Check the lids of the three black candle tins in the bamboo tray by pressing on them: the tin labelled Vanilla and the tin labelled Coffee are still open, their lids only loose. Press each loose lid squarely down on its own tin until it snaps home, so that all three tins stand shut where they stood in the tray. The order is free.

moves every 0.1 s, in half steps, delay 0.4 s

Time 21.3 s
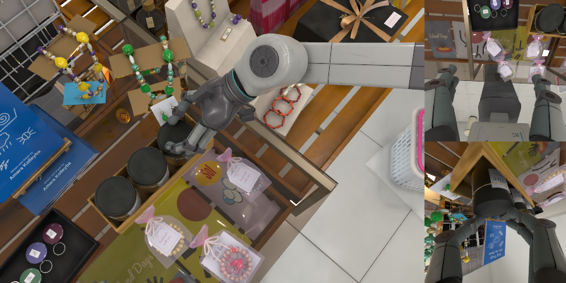C570 R484664317432571481512485402041t500471645i512529646m488528647e607590294 L453628236500600500568500574126t500575645i512426647m488426647e427584147

R502538494498500496500i500497501
R502536494t500497502
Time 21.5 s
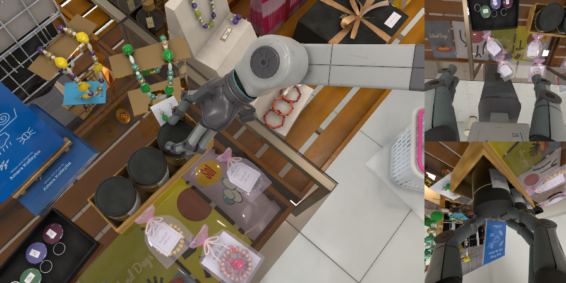C570 R484664317432571481512486402040t500471645i512529646m488528647e607590294 L453628236500600500568500573126t500575645i512426647m488426647e427584147

R502524492t500496502i500496502
R502510492
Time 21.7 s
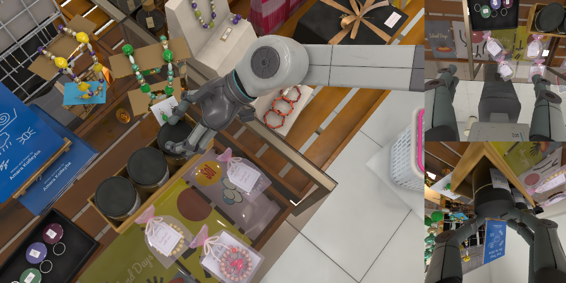C570 R484664317431570481512486402040t500472645i512530646m488528647e607591295 L453628236500600500568500573126t500575645i512426647m488426647e427584147

R502492492t500495502i500496501
R500474492i500496501
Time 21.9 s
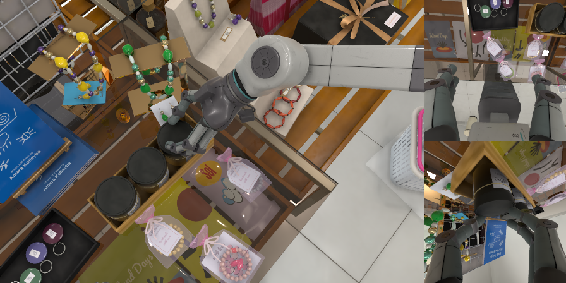C570 R484664317431570481512486402040t500473645i512531646m488528647e607591295 L453628236500600500568500573126t500575645i512426647m488426647e427584147

R500454494
R502446492t500501499i500501499
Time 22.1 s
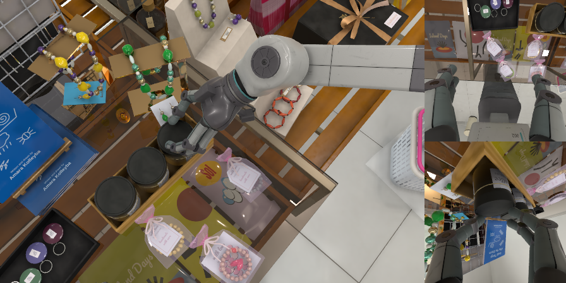C570 R484664317431570481512486402040t500472645i512530646m488528647e607591294 L453628236500600500568500574126t500575645i512426647m488426647e427584147

R502462492
Rt500502499
